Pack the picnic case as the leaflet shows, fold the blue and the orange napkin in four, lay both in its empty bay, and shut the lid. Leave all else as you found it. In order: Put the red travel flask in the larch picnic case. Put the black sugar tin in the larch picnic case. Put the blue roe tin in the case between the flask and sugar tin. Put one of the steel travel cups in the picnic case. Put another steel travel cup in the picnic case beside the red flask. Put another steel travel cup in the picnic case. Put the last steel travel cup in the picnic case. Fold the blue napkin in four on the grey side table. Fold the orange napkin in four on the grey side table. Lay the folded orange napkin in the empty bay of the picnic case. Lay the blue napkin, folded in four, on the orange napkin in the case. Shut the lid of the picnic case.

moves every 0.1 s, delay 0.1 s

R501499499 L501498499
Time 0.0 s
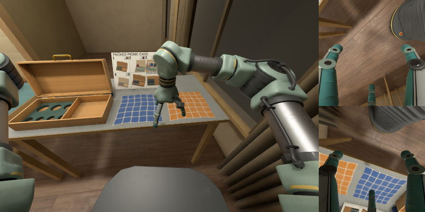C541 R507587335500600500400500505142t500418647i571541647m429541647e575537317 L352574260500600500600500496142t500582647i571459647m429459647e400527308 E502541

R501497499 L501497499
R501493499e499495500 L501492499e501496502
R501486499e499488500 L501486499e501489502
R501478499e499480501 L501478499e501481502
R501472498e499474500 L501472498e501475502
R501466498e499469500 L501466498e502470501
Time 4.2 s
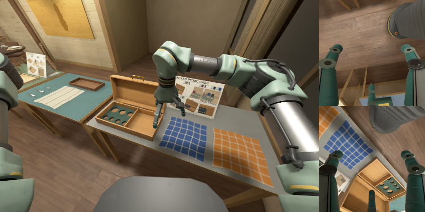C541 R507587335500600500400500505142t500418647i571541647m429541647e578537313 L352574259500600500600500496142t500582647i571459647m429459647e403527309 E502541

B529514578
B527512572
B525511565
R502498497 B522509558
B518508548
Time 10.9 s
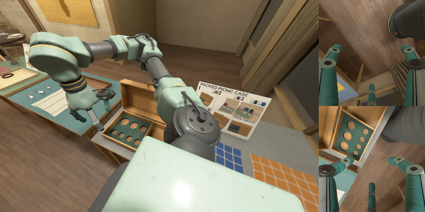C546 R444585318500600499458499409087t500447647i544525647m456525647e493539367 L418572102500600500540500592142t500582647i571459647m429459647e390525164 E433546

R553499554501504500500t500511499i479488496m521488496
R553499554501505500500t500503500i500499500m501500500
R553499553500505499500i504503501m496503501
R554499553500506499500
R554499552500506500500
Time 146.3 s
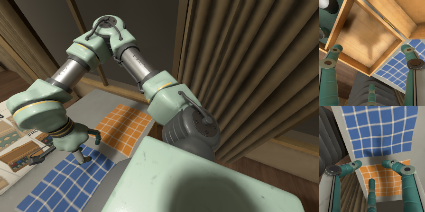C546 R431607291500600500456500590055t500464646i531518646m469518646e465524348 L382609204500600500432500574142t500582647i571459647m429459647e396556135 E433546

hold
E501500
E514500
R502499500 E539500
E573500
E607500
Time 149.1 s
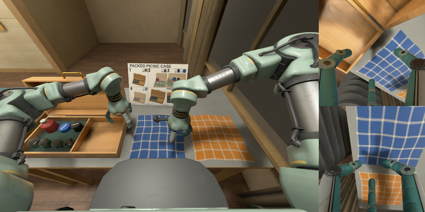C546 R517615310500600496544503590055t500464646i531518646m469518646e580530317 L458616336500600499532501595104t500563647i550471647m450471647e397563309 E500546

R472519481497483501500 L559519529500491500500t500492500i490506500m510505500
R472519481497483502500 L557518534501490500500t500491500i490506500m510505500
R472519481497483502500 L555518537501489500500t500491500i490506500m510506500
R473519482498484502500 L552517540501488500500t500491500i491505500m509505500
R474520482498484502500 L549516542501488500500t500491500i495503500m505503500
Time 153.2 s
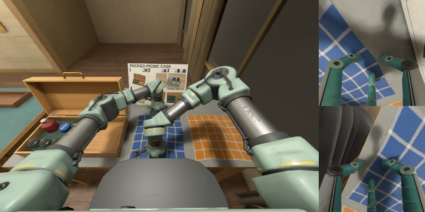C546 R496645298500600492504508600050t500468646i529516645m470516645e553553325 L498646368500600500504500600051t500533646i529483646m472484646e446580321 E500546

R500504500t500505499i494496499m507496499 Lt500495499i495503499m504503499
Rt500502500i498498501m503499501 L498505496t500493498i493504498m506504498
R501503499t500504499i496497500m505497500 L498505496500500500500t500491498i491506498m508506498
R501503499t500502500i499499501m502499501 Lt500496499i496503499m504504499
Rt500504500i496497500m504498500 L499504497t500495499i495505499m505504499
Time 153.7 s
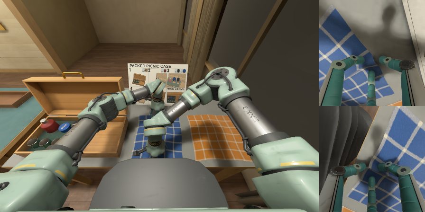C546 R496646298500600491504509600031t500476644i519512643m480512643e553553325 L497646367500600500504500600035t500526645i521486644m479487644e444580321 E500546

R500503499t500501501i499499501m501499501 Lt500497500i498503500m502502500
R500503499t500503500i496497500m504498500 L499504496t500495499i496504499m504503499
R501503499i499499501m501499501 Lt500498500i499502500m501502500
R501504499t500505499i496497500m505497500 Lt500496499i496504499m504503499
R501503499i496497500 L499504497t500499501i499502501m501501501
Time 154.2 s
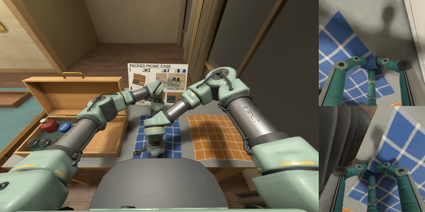C546 R495646299500600491504509600023t500480644i516510642m483510643e553553325 L497646366500600501504499600027t500522644i518488643m483489643e444580321 E500546

R501504499t500504499m504498500 L499504496t500497500i497503500m503503500
R501504499t500503499i497497500m504498500 Lt500499501i500502501m500501501
R501504499t500503500i496497500 L499504496t500496499i497504499m504503499
R501504500m504499500 L499504496t500495499i496504498m504503498
Rt500503500m503499500
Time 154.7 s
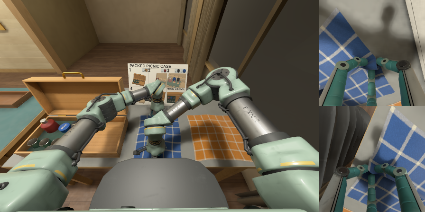C546 R495646300499600491504509600014t500485644i512507642m487507642e554554325 L497646365500600501504499600021t500519644i515490643m486491643e443580321 E500546

Ri496498500m504499500 L499504496i497503499m503502499
R501504500t500503499 Lt500497500i498502500m502502500
Rt500504499i497499500m503499500 L499503495i498501500
R501504501 Li498501500m502501500
Ri497500500 L499503496t500498501i497501500m502501500
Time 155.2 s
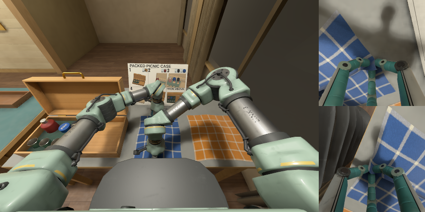C546 R495646300499600491504509599009t500486644i510504642m489505642e554554325 L497646365500600501504499600012t500515643i512494642m489494642e443581320 E500546

R501503502t500504499m503499499 L499503496m502501500
Lt500498500
R501504502i497500499 L499504495t500497500i497502499m503502499
R501503502m503499499
Rm503499500
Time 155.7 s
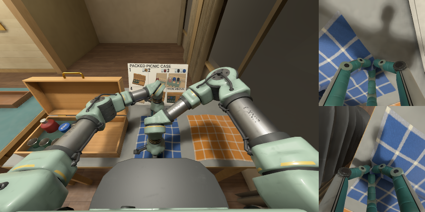C546 R495646300500599490504510599006t500488644i509503642m490505642e554554325 L497646365500600501504499600006t500512643i509495642m491495642e442581320 E500546

Ri497500500 Lt500498500i497501499m503501499
L499503497
Rt500504499
Rm503499499 Lt500498500
Ri497500499 Lm503501499
R501500501t500505499i496500499 L499500497
R501494501 L499494497i497501499m503502499
R501486501m504499499 L498486497
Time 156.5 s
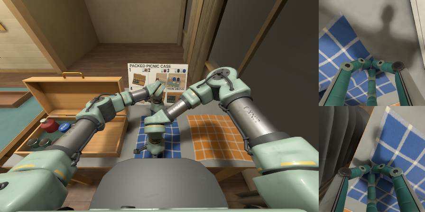C546 R496646300500599490504510599005t500488644i508504642m491504642e554553325 L497646364500600501504499600004t500510643i509496642m492495642e442581320 E500546

R499477500i496498499 L498476499t500498500m504502499
R493466498t500504498i495497498 L492464499i496502499
R483455498m505498498 L484453498t500497499
R474445499 L474445499m505503498
R468439500t500504498 L468439499t500496499i495502498
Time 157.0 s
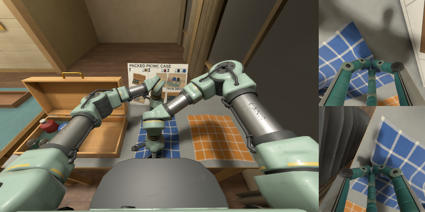C546 R494637300500600490504510599003t500490644i508505643m491504643e553547324 L495637363500600500504500600003t500510644i508496643m492495643e438575321 E500546

R465437501 L465437500
R465437501 L465436499e471461499
R468441500 L468441499t500496498i494503497m506503497e476465498
R473450499 L473450499
R481464499 L481464499
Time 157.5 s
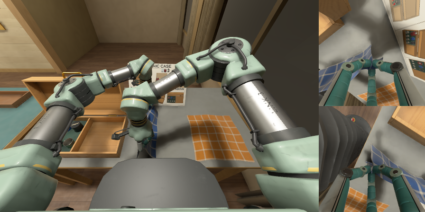C546 R480611301500600491504509599003t500490644i508505643m492504643e544528320 L481611364500600500504500600003t500509644i508496644m492495644e424557321 E500546

R490479499 L490479499t500496498
hold
L500497499
R501499499
hold
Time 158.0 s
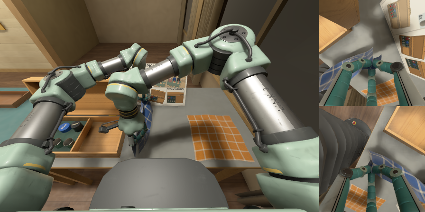C546 R476604301500600490504510599003t500490644i508505643m492504643e542525318 L477604364500600500504500600003t500509644i508496644m492495644e422553321 E500546

hold
hold
hold
hold
hold
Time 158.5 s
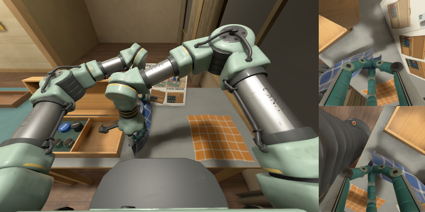C546 R476604301500600490504510599003t500490644i508505643m492504643e542525319 L477604364500600500504500600003t500509644i508496644m492495644e422553321 E500546

R511510498 L511509498
R522520498 L522520498
R533530498 L532529498
R539533498 L538533498
R541532498499499501500 L541532498
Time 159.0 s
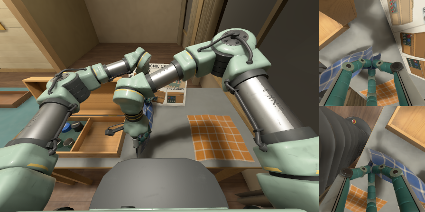C546 R481609301500600491504509599003t500490644i508505643m492504643e546528320 L482609364500600500504500600003t500509644i508496644m492495644e427557322 E500546

R542531497 L542531497
R542531497 L542530497
R542531497500500500500 L542531497
R541532497 L541532497
R540532497 L540533497
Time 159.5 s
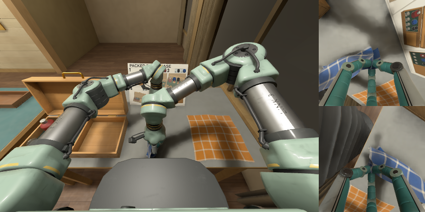C546 R498624300499599490503510599003t500490644i508505643m492504643e562537322 L500624363500600500504500600003t500509644i508496644m492495644e444567323 E500546

R540532497 L540532497
R541532497 L541531497
R543530497 L542529497
R543528497 L543527496
R540524497t500499500i499500500m500501500 L540524497t500501500i499500499m501501499
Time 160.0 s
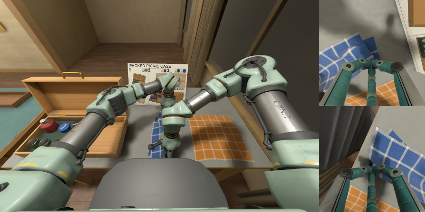C546 R515637300499599490504510599003t500490644i508505643m492503643e576545321 L516637362500600500504500600003t500509644i508496644m492495644e462574320 E500546

R535519497t500491501i508504502m492506502 L535519497t500510502i508495502m492496502
R523512497t500485502i514508503m487509503 L523512498t500516502i514492503m486492503
R512506498t500486502i514508503m487508503 Li514492503m486492503
hold
Lt500503500
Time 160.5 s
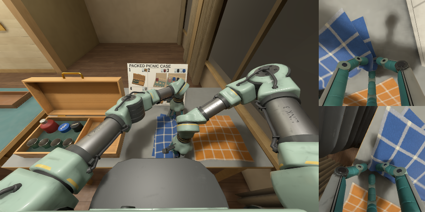C546 R525643299499599490504510599028t500477646i519511646m482511646e584548319 L527643362499600500504500600028t500523646i519490646m482490646e473576317 E500546

Li501499500
hold
hold
hold
R499498499 L498498498
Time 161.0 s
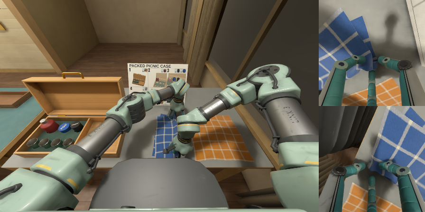C546 R526644299499599490503510599036t500474647i523513647m478513646e584548318 L527643362500600500504500600036t500526646i522487647m477487647e474576317 E500546

R498498500
L497498498
R498498500
hold
hold
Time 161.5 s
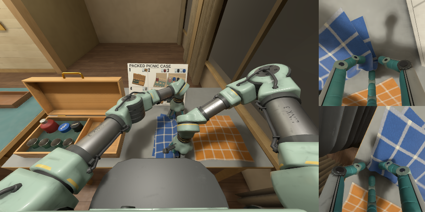C546 R526643299499599490504510599036t500474647i523513647m478513646e584548319 L527643362500600500504500600036t500526646i522487647m477487647e473576317 E500546

hold
R499485500500506499500t500496500i504502500m496503500 L498484497500499500500t500504500i504498500m497498499
R499473502501514498500t500487500i511506500m489507500 L496472496500497500500t500513500i511494500m489494499e492490504
R500468505501527497500t500487500i511507500m488507500 L493467494500493500500t500514500i512493500m488493500
R501473507501538496500 L491473491500489500500t500510500
R501482509501546496500t500496500 L490481490500487500500
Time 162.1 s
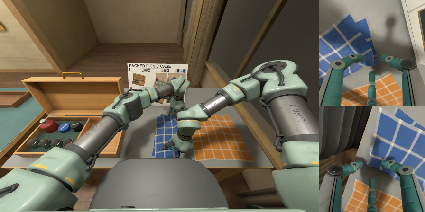C546 R526637300499600490516510598055t500464647i530517647m470518647e586544318 L526638361499600500501500600054t500536646i530483647m470483646e470574318 E500546

R501489511501550496500i502501500 L490488490500486500500e483494505
R502493511501551496500 L489492490500486499500e482497505
R501496511501550496500 L489495489500486499500e484498505
R501497510501547496500 L486497488500484500500e482502503
R501498510501544496500 L485498486500481500500e481506502
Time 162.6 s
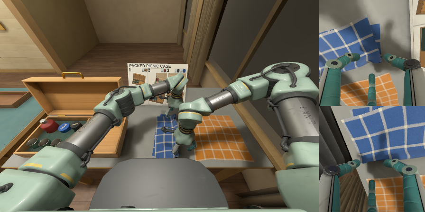C546 R527633305499600492578506563064t500460647i534520647m465520647e591547315 L522632358500600500481500598064t500540646i535480647m465480647e461572321 E500546

R501499509500544496500 L484499486500480500500
R501500510501547496500 L485500486500481499500
R501500510501549497500 L486500487499482500500
R501500511501551497500 L487500488499483500500e485501501
R501499511501551497500 L488499489500483500500
